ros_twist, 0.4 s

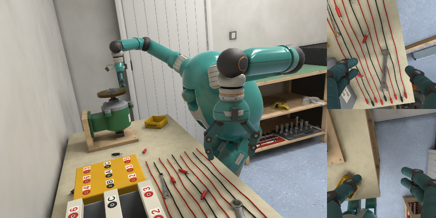R 469 -270 1016, 0 -1 -100, -9 -100 1, 75, tips 0 -47 146, 12 45 146, -12 45 146. L 309 659 965, 6 1 -100, -94 33 -6, 90, tips 0 54 145, 12 -53 146, -12 -53 147. Base. Camera 613 1166 1282, -25 -92 -29, -95 29 -12

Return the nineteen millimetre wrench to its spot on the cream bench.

finished: true
